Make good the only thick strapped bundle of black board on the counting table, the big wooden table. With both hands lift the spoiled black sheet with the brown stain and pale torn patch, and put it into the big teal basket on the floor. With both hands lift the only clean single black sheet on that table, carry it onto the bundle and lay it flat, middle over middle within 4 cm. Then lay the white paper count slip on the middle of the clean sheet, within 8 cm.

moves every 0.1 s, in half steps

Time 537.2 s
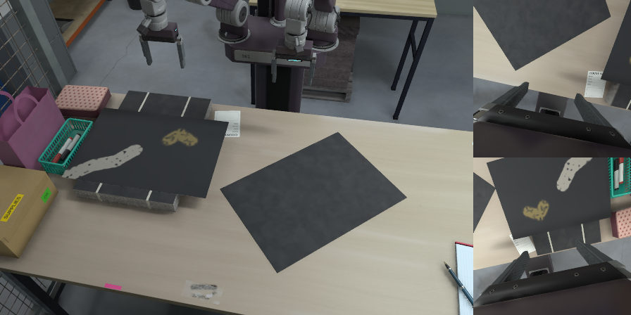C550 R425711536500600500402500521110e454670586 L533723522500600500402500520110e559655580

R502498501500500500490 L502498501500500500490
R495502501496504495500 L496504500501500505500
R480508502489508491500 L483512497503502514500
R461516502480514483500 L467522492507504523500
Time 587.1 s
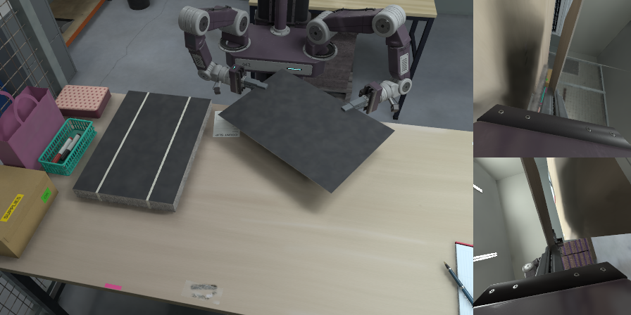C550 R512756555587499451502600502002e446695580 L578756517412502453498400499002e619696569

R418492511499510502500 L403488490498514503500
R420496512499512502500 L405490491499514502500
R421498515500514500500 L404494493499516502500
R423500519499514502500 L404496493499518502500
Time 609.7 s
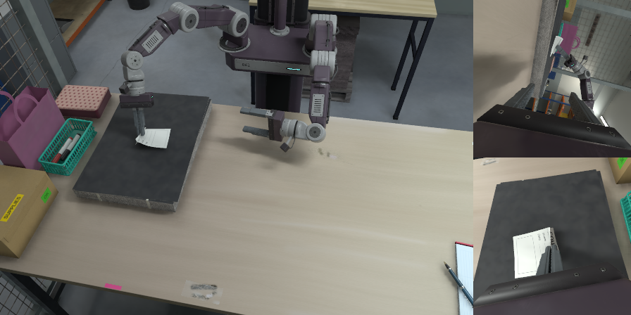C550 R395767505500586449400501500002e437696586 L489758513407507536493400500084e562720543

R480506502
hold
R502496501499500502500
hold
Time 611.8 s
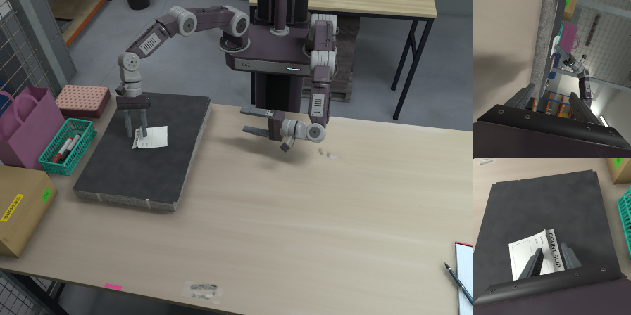C550 R391767505500586448400500500044e436698586 L489758513407506536493400500084e562720543

R502436520
R503416525
R505412526
R504422524
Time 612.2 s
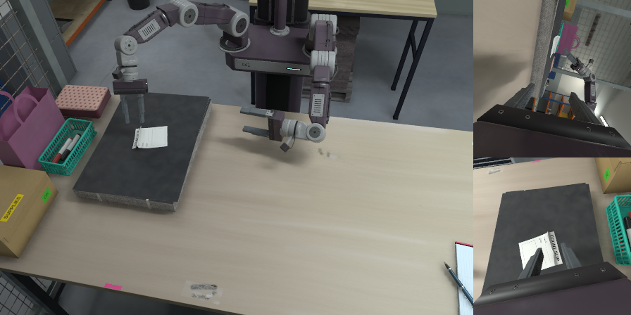C550 R391752510500585448400500500044e438691590 L489758513407506536493400500084e562720543

R503444518
R502474508
hold
hold
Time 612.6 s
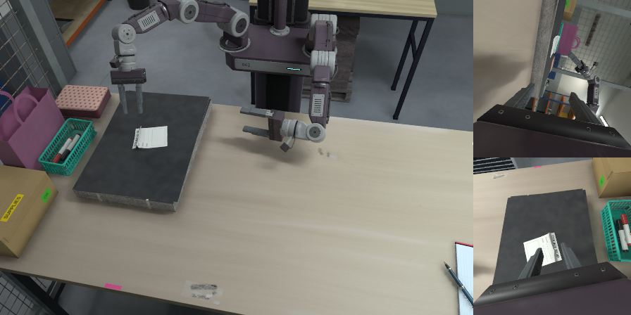C550 R391745511500586448400500500044e438689591 L489758513407506536493400500084e562720543

R503498502
hold
hold
hold
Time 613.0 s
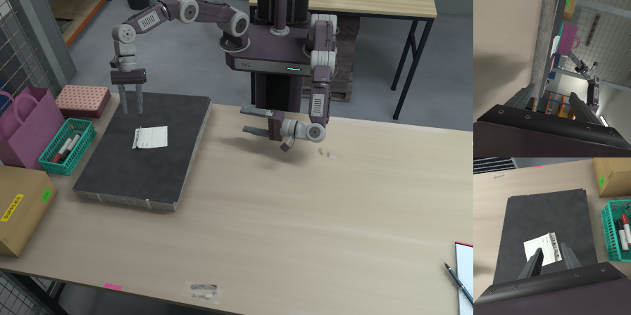C550 R392745512500586448400500500044e438689591 L489758513407506536493400500084e562720543

hold
hold
hold
hold
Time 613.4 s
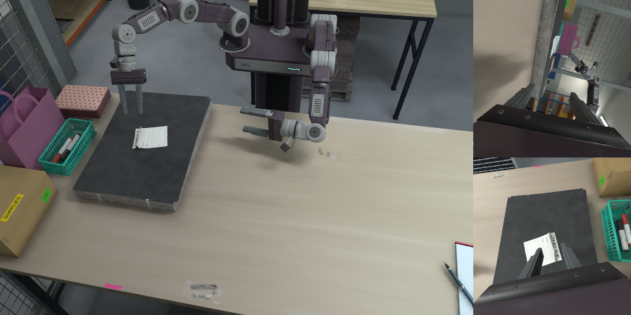C550 R392745512500586448400500500044e438689591 L489758513407506536493400500084e562720543

hold
hold
hold
hold
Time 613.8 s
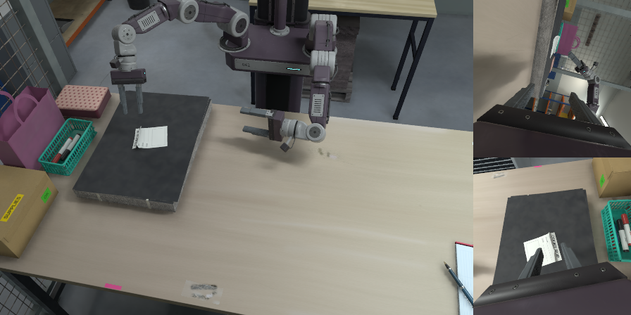C550 R392745512500586448400500500044e438689591 L489758513407506536493400500084e562720543

done
